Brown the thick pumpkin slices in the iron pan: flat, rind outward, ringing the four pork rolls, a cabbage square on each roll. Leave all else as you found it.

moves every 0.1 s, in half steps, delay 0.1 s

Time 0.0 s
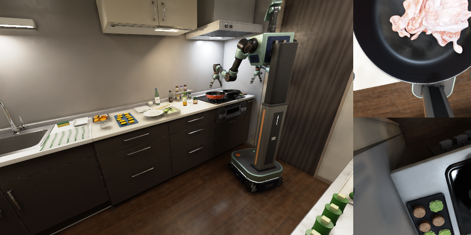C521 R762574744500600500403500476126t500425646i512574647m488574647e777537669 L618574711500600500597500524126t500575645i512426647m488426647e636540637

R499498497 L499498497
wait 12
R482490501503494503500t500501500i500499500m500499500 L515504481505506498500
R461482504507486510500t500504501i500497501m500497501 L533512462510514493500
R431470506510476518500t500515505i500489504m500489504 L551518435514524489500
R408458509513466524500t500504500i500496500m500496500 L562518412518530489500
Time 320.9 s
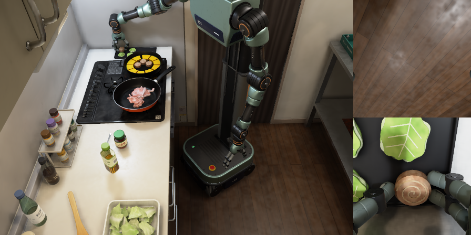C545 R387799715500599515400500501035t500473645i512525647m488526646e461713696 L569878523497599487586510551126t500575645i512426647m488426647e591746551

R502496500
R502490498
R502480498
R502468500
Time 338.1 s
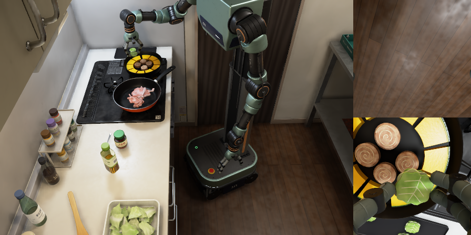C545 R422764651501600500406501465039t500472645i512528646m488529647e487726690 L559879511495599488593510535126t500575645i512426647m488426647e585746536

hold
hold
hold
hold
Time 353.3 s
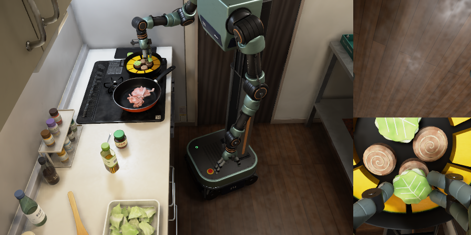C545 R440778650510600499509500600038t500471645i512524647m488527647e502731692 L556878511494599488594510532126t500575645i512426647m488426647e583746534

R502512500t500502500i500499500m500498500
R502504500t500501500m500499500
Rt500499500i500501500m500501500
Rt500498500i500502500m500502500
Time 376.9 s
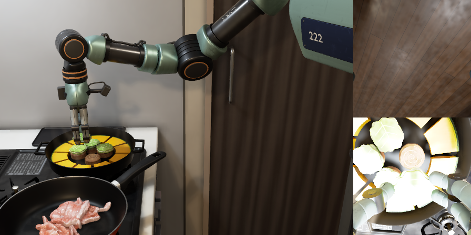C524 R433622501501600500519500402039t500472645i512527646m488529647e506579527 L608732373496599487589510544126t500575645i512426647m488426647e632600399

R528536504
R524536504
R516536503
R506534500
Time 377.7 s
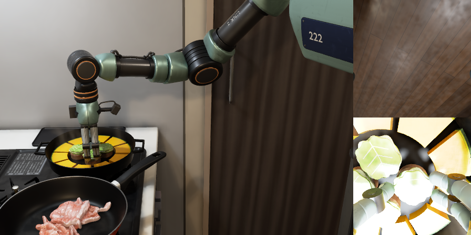C524 R438635502500600500519500402039t500471645i512527646m488529647e513583529 L608732373496599487589509544126t500575645i512426647m488426647e632600399

Rt500498500i500503500m500503500
hold
hold
Rt500499500
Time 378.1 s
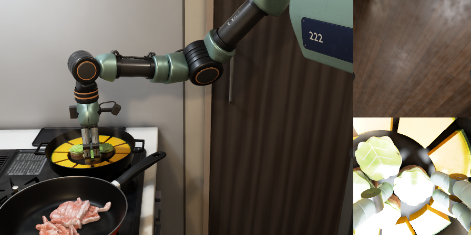C524 R438635502500600500519500402043t500470645i512529646m488531647e513583529 L608732373496599487589510544126t500575645i512426647m488426647e632600399

Ri500501500m500499500
Rm500499500
hold
hold
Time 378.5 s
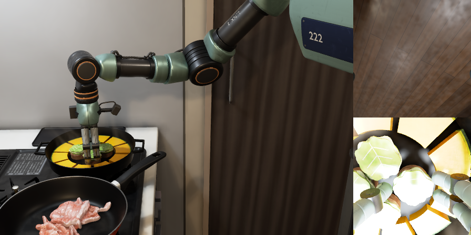C524 R438635502500600500519500402045t500469645i512530646m488531647e513583529 L608732373496599487589510544126t500575645i512426647m488426647e632600399

Ri500501500
hold
hold
hold
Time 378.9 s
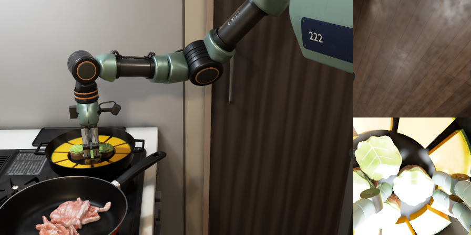C524 R438635502500600500519500402045t500469645i512530646m488531647e513583529 L608732373496599487589510544126t500575645i512426647m488426647e632600399

R502490498
R502480498
R502464500
R502448502502500504500t500503500i500497500m500497500
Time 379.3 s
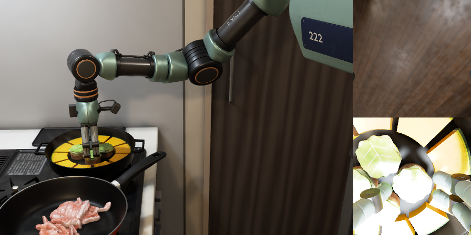C524 R438634502500600500519500402045t500469645i512531646m488531647e512583530 L608732373496599487589510544126t500575645i512426647m488426647e632600399

R509440511515500515500i500498500m500497499
R520440518528500526500t500503500i500498500m500497500
R540444523535502533500t500504500i500496500m500495500
R562450525535506537500t500505500
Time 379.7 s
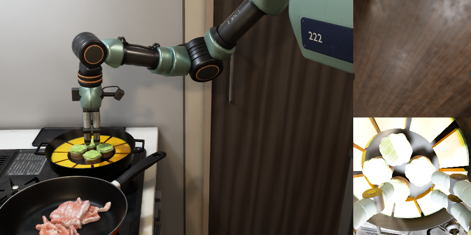C524 R439622504489599511519513403040t500471645i512529646m488528646e514582534 L608732373496599487589509544126t500575645i512426647m488426647e632600399

R587466527533510537500t500505500i500496500m500495500
R603484530527512532500t500505500i500496500m500495500
R611504533520512526500t500505500i500496500m500495500
R611520535516514521500t500505500i500492500m500495500
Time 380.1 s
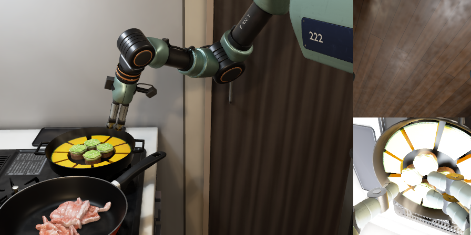C524 R456614511465587535506539408030t500477645i512524646m488523647e531587543 L608732373496599487589510544126t500575645i512426647m488426647e632600399

R608534539511514515500t500505500i500496500m500495500
R602546544509514511500t500505500i500493500m500495500
R594564550507512509500t500505500i500496500m500495500
R587578553505510510500t500505500i500496500m500495500
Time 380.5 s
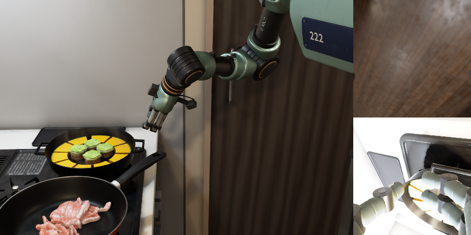C524 R479621520458578546491547412017t500483645i512518646m488517647e556587551 L608732373496599487589510544126t500575645i512426647m488426647e632600399

R573592552503506508500t500505500i500496500m500495500
R556602548498500506500t500505500i500496500m500495500
R544612543495494506500t500505500i500496500m500495500
R535618535488490505500t500505500i500496500m500495500
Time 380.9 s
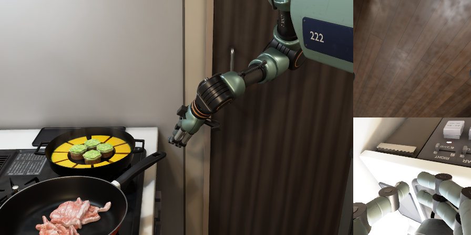C524 R495641532455575549484548414006t500489645i512513646m488511647e578580554 L608732373496599487589510544126t500575645i512426647m488426647e632600399

R528624528482488505500t500504500i500496500m500495500
R520622520478486506500i500496500m500495500
R515624513470484502500i500496500m500497500
R508620503464484503500i500496500
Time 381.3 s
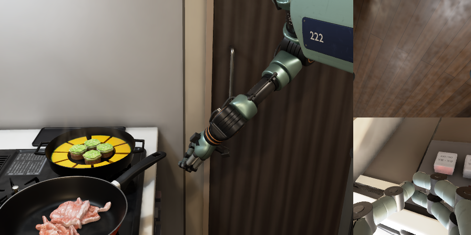C524 R501668538448577537489537408000t500494645i512509646m488506647e585578553 L608732373496599487589510544126t500575645i512426647m488426647e632600399

R498604496462484503500t500504498i500499499m500497498
R493590491462486503500i500499499m500496498
R491564491468490503500
R493536491478494502500t500503499m500497499
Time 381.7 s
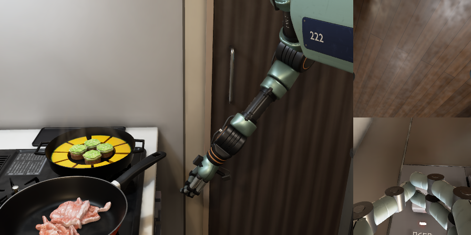C524 R501693537444582509499511401000t500495645i512506646m488504646e581583550 L608732373496599487589510544126t500575645i512426647m488426647e632600399

R496514494488496501500
hold
hold
hold
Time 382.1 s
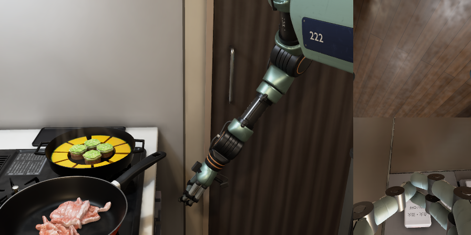C524 R500698536443582498503500400000t500496645i512506646m488504647e578585549 L608732373496599487589510544126t500575645i512426647m488426647e632600399

hold
R500500500
R498502500
hold
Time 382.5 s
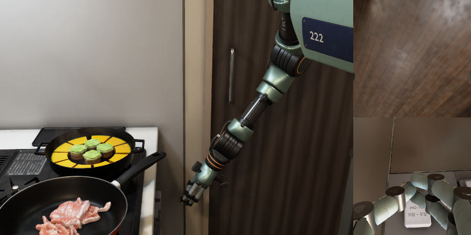C524 R500698536443582498503500400000t500496645i512506646m488504647e578585549 L608732373496599487589510544126t500575645i512426647m488426647e632600399

hold
hold
hold
hold
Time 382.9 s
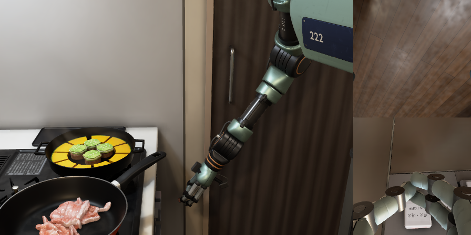C524 R500698536443582498503500400000t500496645i512506646m488504647e577585549 L608732373496599487589510544126t500575645i512426647m488426647e632600399

hold
hold
hold
hold
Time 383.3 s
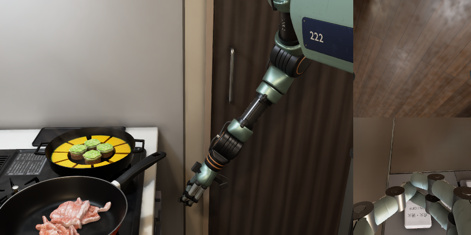C524 R500698536443582498503500400000t500496645i512506646m488504647e577585549 L608732373496599487589510544126t500575645i512426647m488426647e632600399

hold
hold
hold
hold
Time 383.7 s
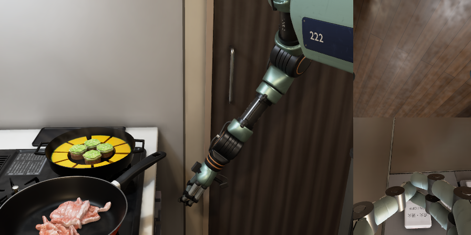C524 R500698536443582498503500400000t500496645i512506646m488504647e577585549 L608732373496599487589510544126t500575645i512426647m488426647e632600399

hold
hold
hold
hold
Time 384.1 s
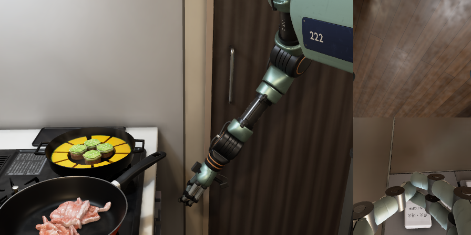C524 R500698536443582498503500400000t500496645i512506646m488504647e577585549 L608732373496599487589510544126t500575645i512426647m488426647e632600399

hold
hold
hold
hold
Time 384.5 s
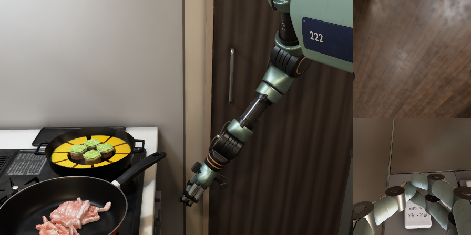C524 R500698536443582498503500400000t500496645i512506646m488504647e577585549 L608732373496599487589510544126t500575645i512426647m488426647e632600399

hold
hold
hold
hold
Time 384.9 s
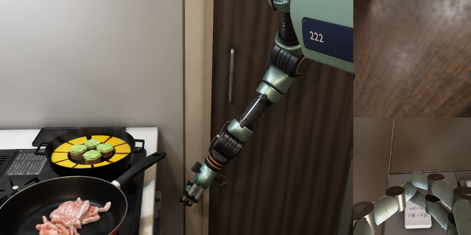C524 R500698536443582498503500400000t500496645i512506646m488504647e577585549 L608732373496599487589510544126t500575645i512426647m488426647e632600399

hold
hold
hold
hold
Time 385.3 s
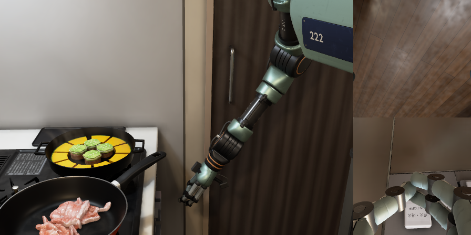C524 R500698536443582498503500400000t500496645i512506646m488504647e577585549 L608732373496599487589510544126t500575645i512426647m488426647e632600399

hold
hold
hold
hold
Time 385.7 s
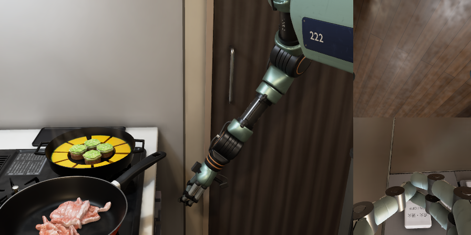C524 R500698536443582498503500400000t500496645i512506646m488504647e577585549 L608732373496599487589510544126t500575645i512426647m488426647e632600399

hold
hold
hold
hold
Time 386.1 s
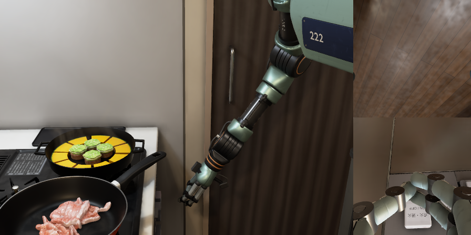C524 R500698536443582498503500400000t500496645i512506646m488504647e577585549 L608732373496599487589510544126t500575645i512426647m488426647e632600399

hold
hold
hold
hold
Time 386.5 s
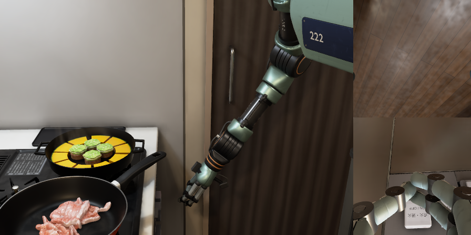C524 R500698536443582498503500400000t500496645i512506646m488504647e577585549 L608732373496599487589510544126t500575645i512426647m488426647e632600399

hold
hold
hold
hold
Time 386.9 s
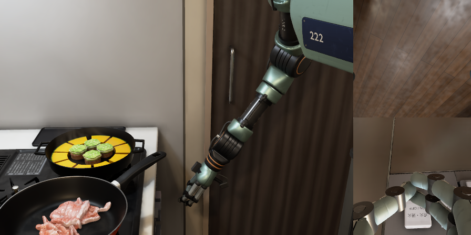C524 R500698536443582498503500400000t500496645i512506646m488504647e577585549 L608732373496599487589510544126t500575645i512426647m488426647e632600399

hold
hold
hold
hold
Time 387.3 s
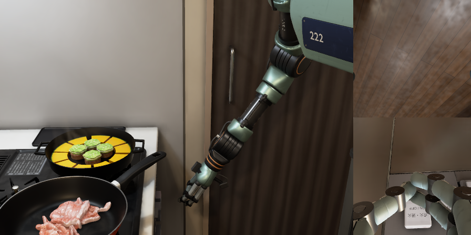C524 R500698536443582498503500400000t500496645i512506646m488504647e577585549 L608732373496599487589510544126t500575645i512426647m488426647e632600399

hold
hold
hold
hold
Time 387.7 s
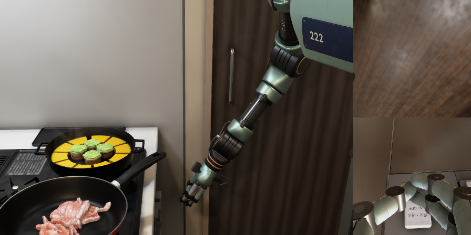C524 R500698536443582498503500400000t500496645i512506646m488504647e577585549 L608732373496599487589510544126t500575645i512426647m488426647e632600399

hold
hold
hold
hold
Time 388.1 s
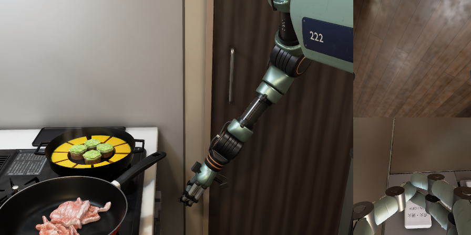C524 R500698536443582498503500400000t500496645i512506646m488504647e577585549 L608732373496599487589510544126t500575645i512426647m488426647e632600399

hold
hold
hold
hold
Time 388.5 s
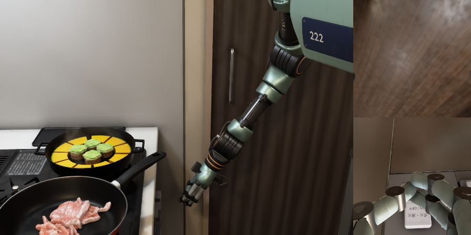C524 R500698536443582498503500400000t500496645i512506646m488504647e577585549 L608732373496599487589510544126t500575645i512426647m488426647e632600399

hold
hold
hold
hold
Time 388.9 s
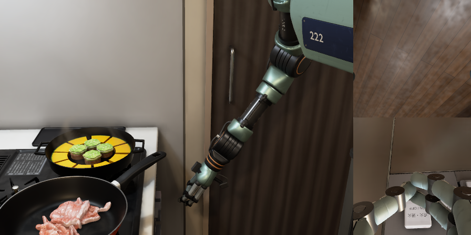C524 R500698536443582498503500400000t500496645i512506646m488504647e577585549 L608732373496599487589510544126t500575645i512426647m488426647e632600399

hold
hold
hold
hold
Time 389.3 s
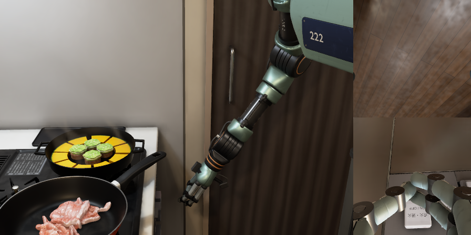C524 R500698536443582498503500400000t500496645i512506646m488504647e577585549 L608732373496599487589510544126t500575645i512426647m488426647e632600399

hold
hold
hold
hold
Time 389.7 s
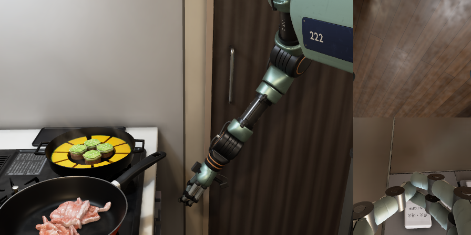C524 R500698536443582498503500400000t500496645i512506646m488504647e577585549 L608732373496599487589510544126t500575645i512426647m488426647e632600399

hold
hold
hold
hold
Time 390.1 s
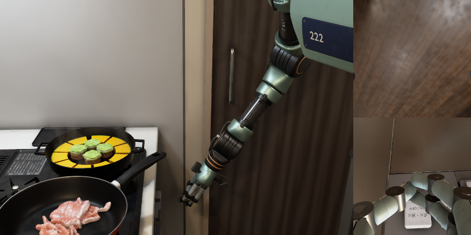C524 R500698536443582498503500400000t500496645i512506646m488504647e577585549 L608732373496599487589510544126t500575645i512426647m488426647e632600399

hold
hold
hold
hold
